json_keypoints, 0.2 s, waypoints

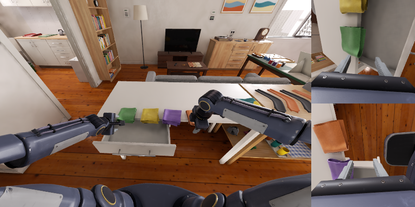R 414 -190 954, 20 0 -98, -98 0 -20, 56. L 440 267 916, 64 1 -76, -76 0 -64, 69. Base. Camera 56 4 1428, 75 4 -66, 5 -100 0
{"right": {"points": [390.4, -189.3, 1071.7, 451.4, -189.8, 961.7, 377.3, -189.9, 946.6]}, "left": {"points": [363.1, 266.5, 1008.1, 406.6, 267.4, 887.8, 474.3, 267.6, 944.8]}, "base": [0.0, 0.0, 0.000]}

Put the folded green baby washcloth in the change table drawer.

{"right": {"points": [391.9, -189.3, 1071.5, 451.4, -189.8, 960.6, 377.1, -189.9, 946.5]}, "left": {"points": [365.3, 261.7, 1001.4, 409.7, 262.4, 881.4, 477.0, 262.8, 939.0]}, "base": [-0.3, 0.2, 0.000]}
